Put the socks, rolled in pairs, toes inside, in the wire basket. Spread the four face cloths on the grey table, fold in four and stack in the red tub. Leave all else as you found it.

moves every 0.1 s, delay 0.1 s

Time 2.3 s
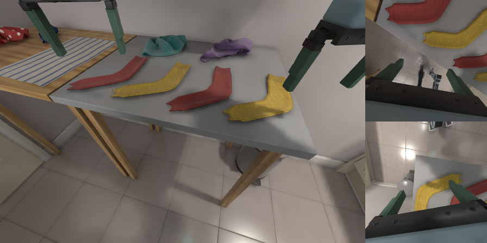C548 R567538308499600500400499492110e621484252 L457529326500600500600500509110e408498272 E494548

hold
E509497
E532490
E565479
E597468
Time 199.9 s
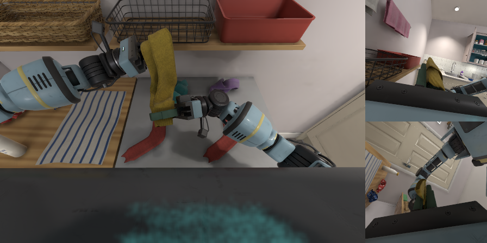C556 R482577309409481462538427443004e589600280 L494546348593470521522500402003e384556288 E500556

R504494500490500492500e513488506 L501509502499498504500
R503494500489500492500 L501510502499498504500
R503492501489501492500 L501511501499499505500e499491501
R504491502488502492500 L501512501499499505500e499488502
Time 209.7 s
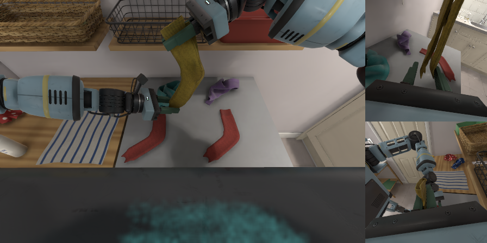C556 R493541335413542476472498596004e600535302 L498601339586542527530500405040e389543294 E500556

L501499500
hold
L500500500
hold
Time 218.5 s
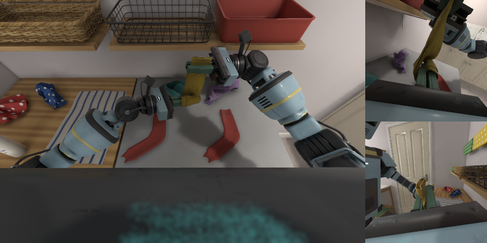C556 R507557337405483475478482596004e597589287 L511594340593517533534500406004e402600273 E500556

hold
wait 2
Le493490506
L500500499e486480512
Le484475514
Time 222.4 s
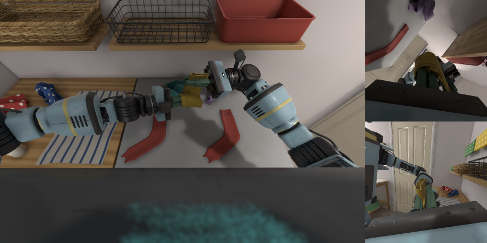C556 R506569336405483475481472594004e595595283 L511594340593517533498413550003e391568290 E500556

R498508501502500501500 L500500500462493486500
R499508501502501500500 L500501500462493487500
R499507501502501500500 L500500500461493486500
R499507501502500501500 L500500500462493486500e500508496
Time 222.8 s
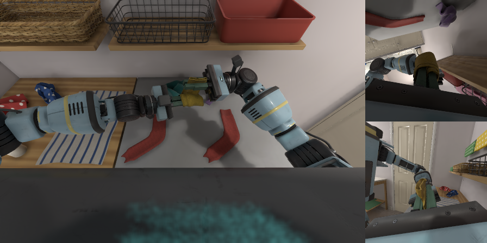C556 R505573336405483475481469593004e593596283 L511594340593518533477457587003e391568290 E500556

R499506501502500501500 L500501500471494490500
L500501499481496493500
Le500502498
Le500494502
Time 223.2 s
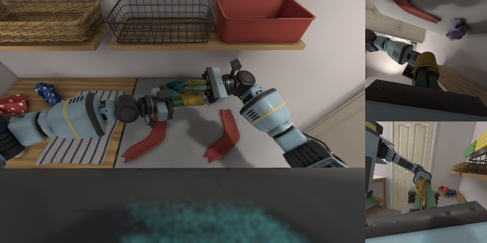C556 R505575336405482475482466592004e592597282 L511594339593518533466499594003e391573288 E500556

Le500496501
L499501501499500500500e500500500
hold
L500500500
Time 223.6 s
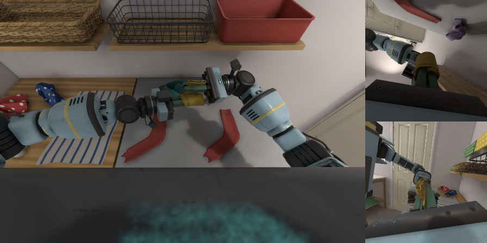C556 R505575337405482475482466592004e592597283 L511594340593517534466499594003e391572288 E500556

hold
L500501500
hold
hold
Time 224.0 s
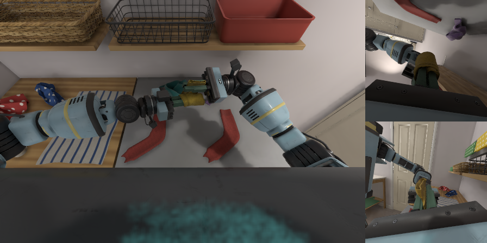C556 R505575337405482475482466592004e592597283 L511594340593517534466499594003e391572288 E500556

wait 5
R501502496507501502500
R502504493515503504500
R503505491517503505500
R503504492517503505500e504506493
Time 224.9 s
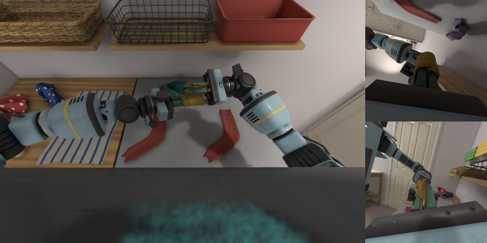C556 R505576335405483475486453587004e592599281 L511594340593517533466499594003e391572288 E500556

R502505493518503505500
R502506493518503505500
R502506493517503505500
R502506494517503504500
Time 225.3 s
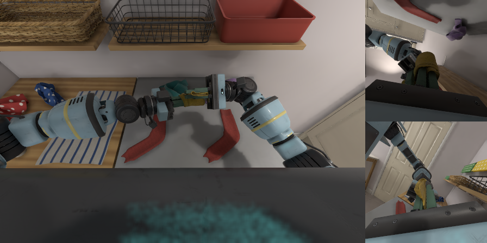C556 R506579331405482475494430572004e593601277 L511594339593517533466499594003e391573288 E500556

R502507495517503504500
R501507495517503505500
R501507495517503505500
R501507496517503505500
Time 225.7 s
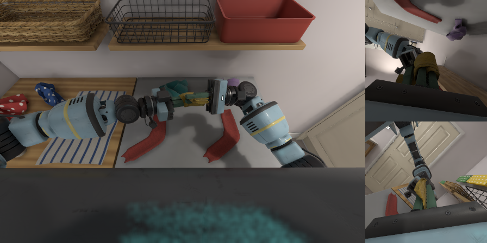C556 R506582329405483475502414551004e591604274 L511594339593518533466499594003e391573288 E500556

R501507497517503504500
R500508497517503504500
R500507498517503505500
R500507498517503505500
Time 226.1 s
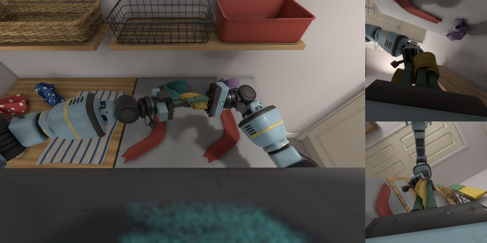C556 R507585328405483475511404526004e589607272 L511594339593518533467499594003e391573288 E500556

R500507498517503504500
R500507499516503504500
R500505499510502503500
hold
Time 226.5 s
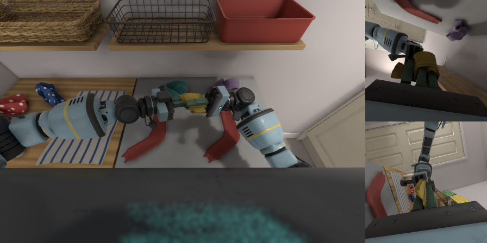C556 R506587328405483475518402502004e586609270 L511594339593518533467499594003e391573288 E500556

hold
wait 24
R501502499502500500500 L499497502503500501500
R501502498506501502500 L499497502506501502500
R500502498508502503500 L499496503508501502500e500501498
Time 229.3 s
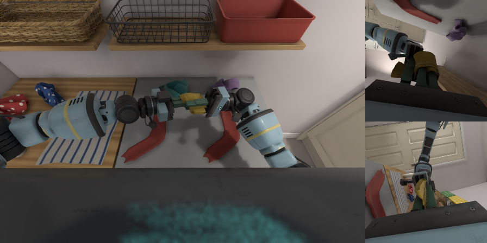C556 R506587328405483475518402499004e586609270 L511594339593518533467497594003e391573288 E500556

R500502498509502503500 L498496503510501503500e500508495
R500503497511502504500 L498496502511501503500e500509495
R500504497512502504500 L498496503512502504500e500508496
R501503498513502505500 L499494503514502505500e500502499
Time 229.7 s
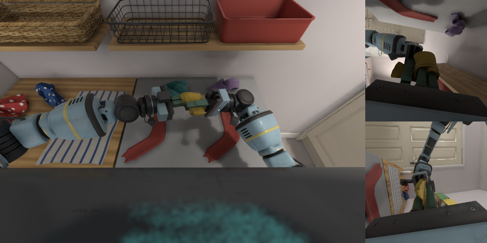C556 R506588327405481475523404484004e584611269 L511594339593518533470483594003e391575287 E500556

R500504498514502505500 L499494503515502505500e499496502
R499504498514503505500 L499494503516502505500e498494502
R500504498515503506500 L498494503516502505500e498493502
R500504498516503506500 L498493503517502505500e498492503
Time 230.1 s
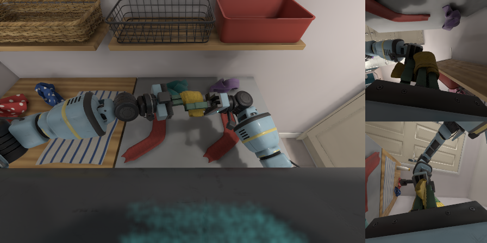C556 R506589327405479475529412463004e582612268 L511592339593519533476461589003e391574287 E500556

R499505499516502505500 L499494503517503505500e499493503
R499505500515502505500 L499493503517503505500e499493502
R499504500515503506500 L499492503516502505500e499493502
R498505500515503506500 L499493502516502505500e499494502
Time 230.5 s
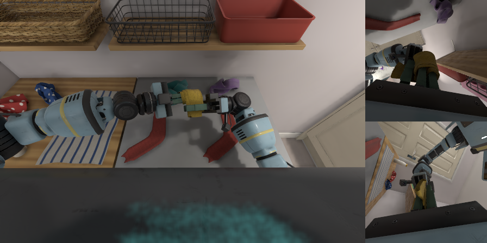C556 R506590327406478473534427442004e579612268 L511591340593518533485438577003e391571288 E500556

R498505500514503505500 L499493502516502505500e499494502
R499504501514502504500 L499493502515502504500e499494502
R499504501513502504500 L500493502513502504500e499495502
R499504501511502504500 L500493502512502504500e500496502
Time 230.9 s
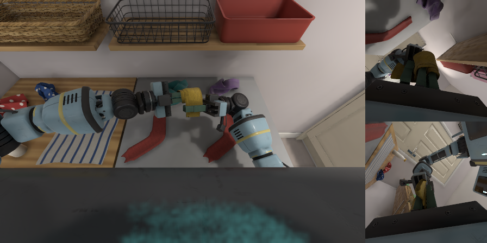C556 R505591327407476472537445425004e576613268 L510589340592518534493422562003e390569289 E500556

R499503501510502504500 L500493502512502503500e500496501
R499503501508501503500 L500494502510502502500e500497501
R499503501507501502500 L500494502508501502500
hold
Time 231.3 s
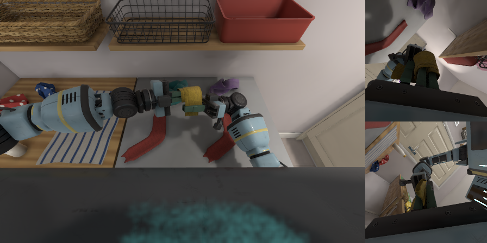C556 R504591328408475471537460416004e574612269 L510588340592518534500413549003e390567290 E500556

L500495501502500499500
R500502499500500500500
hold
hold
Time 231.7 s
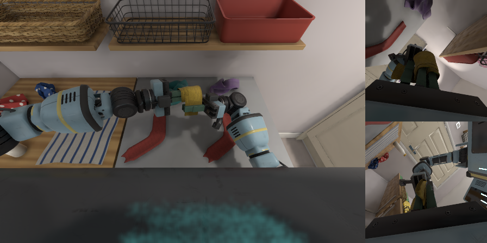C556 R504591328408476470537464415004e573612269 L510588340592518534501411545003e390568289 E500556

hold
R500503498499500500510
R500503497499500500511
R501502496
R501499496500500500507
R501499496
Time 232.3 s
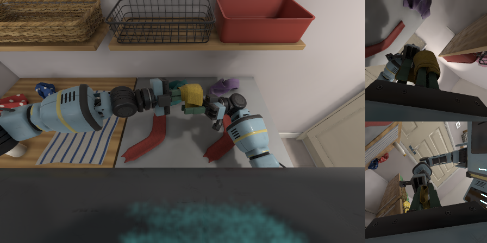C556 R504592327408475471537463415015e574613268 L510587341592517534500411545003e390568289 E500556

R502500497500500500506
R502500498
R503500498
R505501499
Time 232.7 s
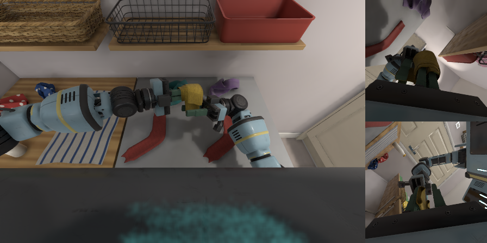C556 R505592326408475471537463415028e574614267 L510587341592517534500411545003e390568289 E500556

R508502501500499500504
R513503502
R516504503
R517505502
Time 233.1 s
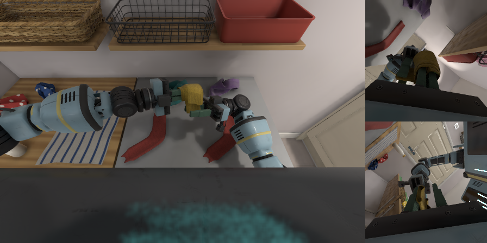C556 R509592326408475470538463415032e576613267 L510587341592517534500411545003e390568289 E500556

R518505502500500500504
R518505503
R518505503
R516504502
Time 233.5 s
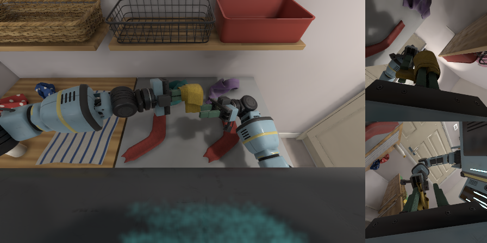C556 R517595327408475470537463415036e580613267 L510587341592517534500411545003e390568289 E500556

R513504502499500500504
R510503501
R506502501500500500500
R503501501
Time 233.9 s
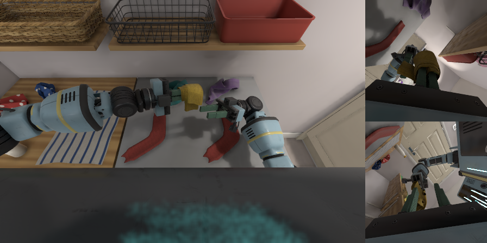C556 R523596327408475470538463415040e582612267 L510587341592517534500411545003e390568289 E500556

hold
hold
hold
hold
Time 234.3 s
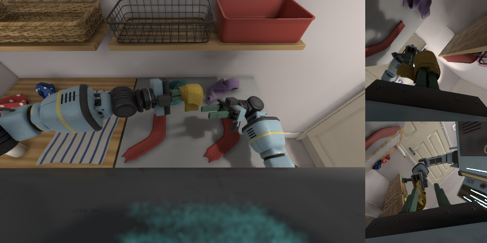C556 R524596328408475470537463415040e583612267 L510587341592517534500411545003e390568289 E500556

hold
hold
hold
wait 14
R500500500501500499504
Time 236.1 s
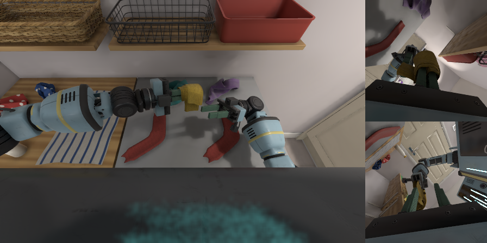C556 R524596328408475470537463415040e583612267 L510587341592517534500411545003e390568289 E500556

R501499501502500498508
R501499502502500497500
R502499503503500495504
R502498503505500493500
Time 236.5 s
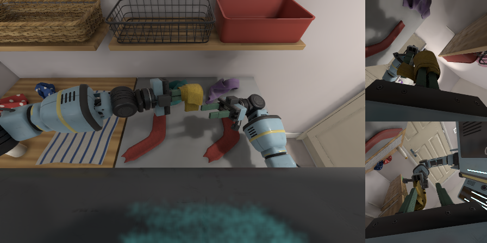C556 R524596328407479470536464414052e584611268 L510587341592517534500411545003e390568289 E500556

R503497504506500493505
R503498505507500492500
R503498505507500490504
R504498505508500489500
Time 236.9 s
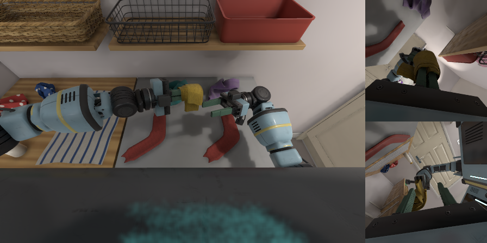C556 R525595330405494468532468411061e587609271 L510587341592517534500411545003e390568289 E500556

R504497506509500489504
R504497507509501489500
R504497507509501488504e513487509
R504498506509500488500
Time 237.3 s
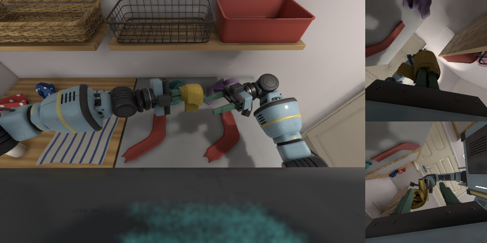C556 R527594333406514470526475407069e591604275 L510587341592517534500411545003e390568289 E500556

R505497506510500488504
R504499506509500487500
R504498506509500487504
R504498506509500488500
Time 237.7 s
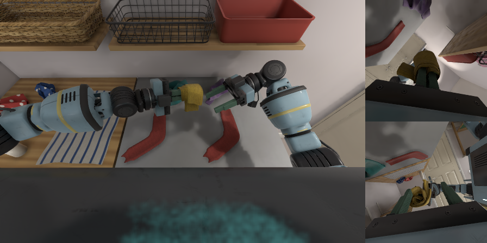C556 R529593336411537473522484404077e596599279 L510587341592517534500411545003e390568289 E500556

R503499505509500489504
R502500504509500489500
R502500504509500489503
R501500504509500489500
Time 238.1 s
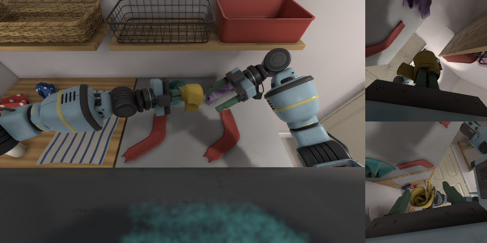C556 R530593338419555480520493402084e598594282 L510587341592517534500411545003e390568289 E500556

R501500504509500488503
R500501504510500487500
R500500504511500486503
R499500504511501486500
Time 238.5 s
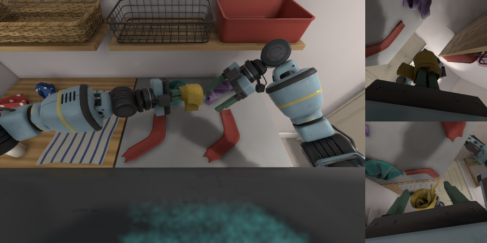C556 R530593339431572489520504402090e600590285 L510587341592517534500411545003e390568289 E500556

R498500504511501486500
R498501504510500486500
R498500504510500486505
R497499504510500487500
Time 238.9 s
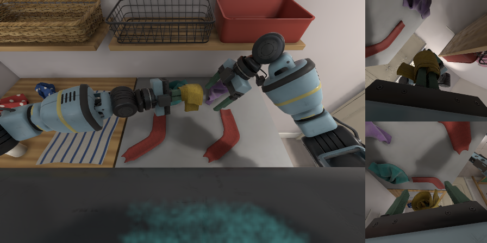C556 R529593341449586502521515403095e600586288 L510587341592517534500411545003e390568289 E500556

R496499503510500488503
R495500503509500489500
R494500503508500490503e497489509
R493500502507500491500e496489509
